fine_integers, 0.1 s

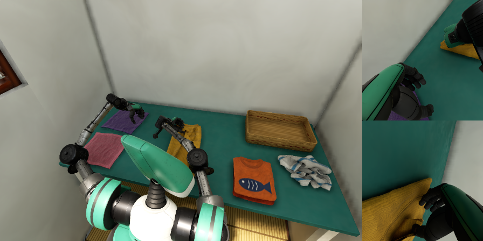R 725 83 842, 28 -72 -64, 83 52 -22, 41, tips 15 19 124, 21 75 125, 4 75 125, -13 75 122, -28 77 110. L 621 332 963, 1 -1 -100, -94 34 -1, 44, tips 15 -17 125, 21 -76 125, 4 -76 125, -13 -76 121, -28 -79 109. Base. Camera -134 -209 1651, 74 25 -62, 30 -95 -4
72510,8265,84179,10477,21424,-7574,4087,1476,1907,12439,2111,7508,12531,370,7481,12541,-1274,7524,12206,-2795,7699,10970,62105,33151,96313,-17970,25728,-151,4408,1451,-1721,12464,2092,-7639,12541,410,-7619,12540,-1279,-7649,12138,-2788,-7913,10942,0,0,0

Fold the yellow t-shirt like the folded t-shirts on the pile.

71928,9570,85087,10645,21554,-7228,4432,1482,1690,12435,2108,7666,12527,374,7639,12537,-1272,7679,12198,-2787,7842,10960,62101,33159,96324,-17969,25727,-153,4432,1464,-1698,12465,2088,-7645,12538,413,-7625,12536,-1276,-7655,12135,-2784,-7931,10940,0,0,0
